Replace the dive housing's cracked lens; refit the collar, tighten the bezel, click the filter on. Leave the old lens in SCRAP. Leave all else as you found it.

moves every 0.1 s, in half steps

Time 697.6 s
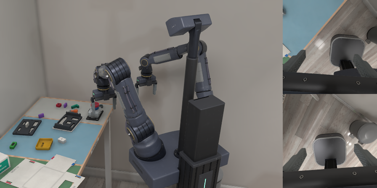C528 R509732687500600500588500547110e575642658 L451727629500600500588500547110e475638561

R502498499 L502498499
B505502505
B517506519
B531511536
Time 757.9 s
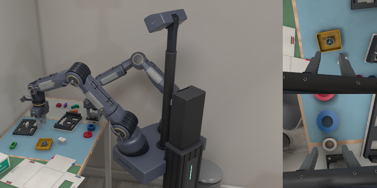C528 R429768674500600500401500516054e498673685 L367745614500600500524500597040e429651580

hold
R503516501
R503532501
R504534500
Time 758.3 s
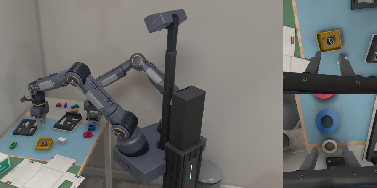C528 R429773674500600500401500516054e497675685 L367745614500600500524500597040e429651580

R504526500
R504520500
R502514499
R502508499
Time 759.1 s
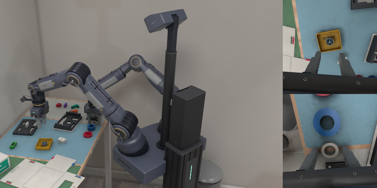C528 R429777674500600499401500516054e495677685 L367745614500600500524500597040e429651580

hold
hold
hold
hold
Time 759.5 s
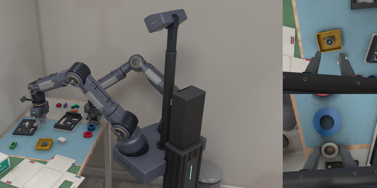C528 R429777674500600499401500516039e496678686 L367745614500600500524500597040e429651580

hold
hold
hold
R502498499501500502492
hold
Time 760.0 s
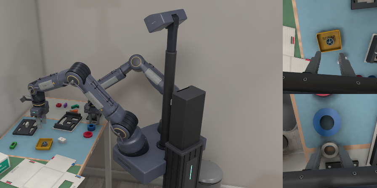C528 R429777674500600500401500516038e496677686 L367745614500600500524500597040e429651580

hold
hold
R502478499
R503452501
R503424503
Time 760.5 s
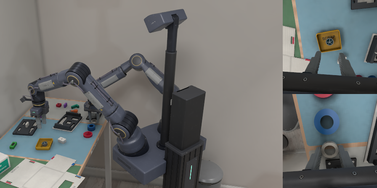C528 R429772674499600500401499516038e497675685 L367745614500600500524500597040e429651580

R501406508e525468502
R499406533e525476509
R498420562e520490515
R497448589e511508526
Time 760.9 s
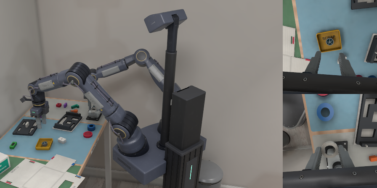C528 R428753682499600500401499516038e503669687 L367745614500600500524500597040e429652580

R496478597
R496494587
R497500560502500499500
R499500529
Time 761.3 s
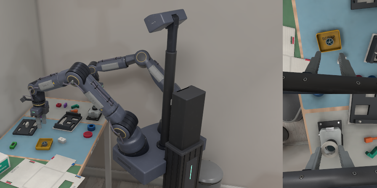C528 R427751699500600499401500516038e503673692 L367745614500600500524500597040e429652580

R502498510
R503498501
hold
hold
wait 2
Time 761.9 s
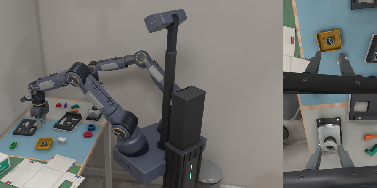C528 R427751700500600500401500516038e503674692 L367745614500600500524500597040e429651580

R503498497
hold
R502498499
hold
hold
